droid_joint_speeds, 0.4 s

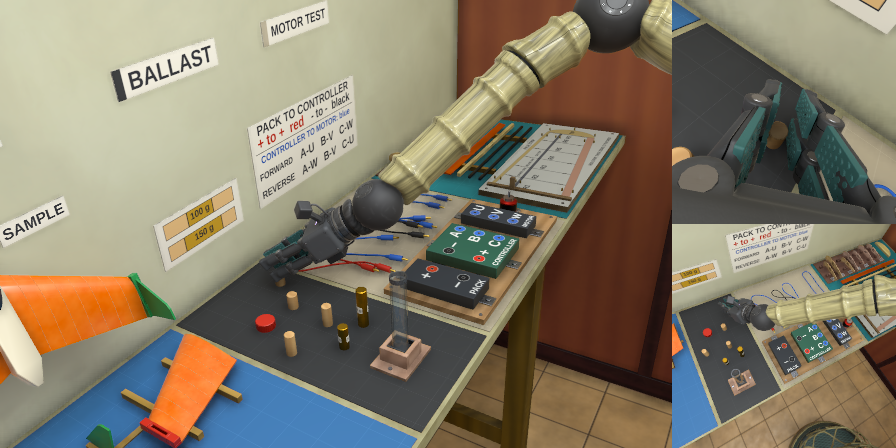R joints 116 -16 49 78 44 24 105, 839 445 910, 64 55 -54, 65 -76 0, 18. Torso joints 553. Camera -6 927 1518, 70 -52 -49, -63 -77 -8

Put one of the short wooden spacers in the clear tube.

[0.01, 0.00, 0.00, 0.00, 0.01, 0.00, 0.00, 1.00, 0.000]
